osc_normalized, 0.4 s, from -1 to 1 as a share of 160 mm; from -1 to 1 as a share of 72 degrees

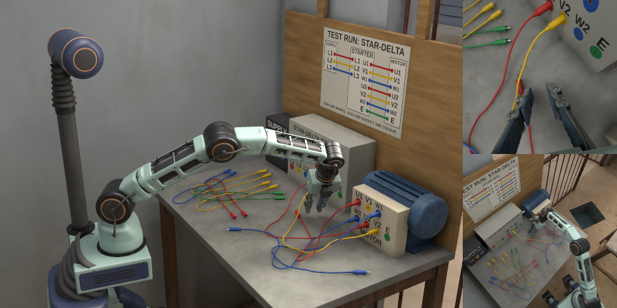R 681 1 50, 7 49 -87, 99 -16 -1, 29. Base. Camera -121 -1508 949, 29 87 -38, 95 -32 -1

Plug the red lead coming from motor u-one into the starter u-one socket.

[-0.117, 0.085, -0.033, 0.000, 0.000, 0.000, 0.59, 0.000, 0.000, 0.000]
